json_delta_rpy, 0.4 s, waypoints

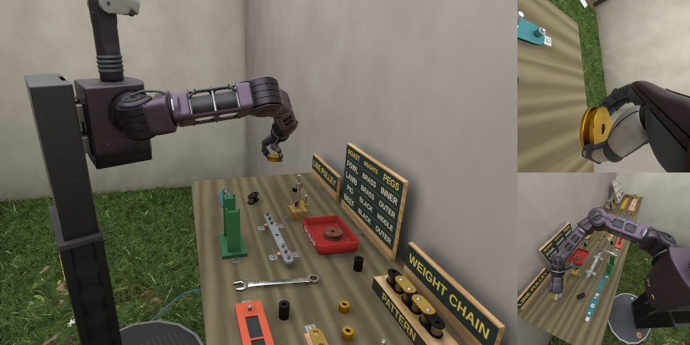R 577 -33 150, 43 14 -89, -25 97 3, 49, tips 13 9 105, 20 69 105, 6 72 106, -8 36 47, -18 35 43. Base. Camera -168 -1056 593, 51 77 -37, 84 -55 0

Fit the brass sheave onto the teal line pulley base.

{"arm": {"position": {"x": -0.1, "y": 0.3, "z": 0.4}, "rotation": {"roll": 0.1, "pitch": 0.0, "yaw": 0.0}, "grip": 0.42, "thumb": {"thumb_x": -0.3, "thumb_y": 19.1, "thumb_z": -2.2}, "index": {"index_x": -0.7, "index_y": -8.3, "index_z": -0.7}, "middle": {"middle_x": -0.5, "middle_y": -11.6, "middle_z": -2.1}, "ring": {"ring_x": -0.1, "ring_y": -0.7, "ring_z": 0.7}, "little": {"little_x": 0.3, "little_y": 0.0, "little_z": 0.0}}, "base": {"forward": -25.1, "left": 87.1, "turn_left": -1.3}}
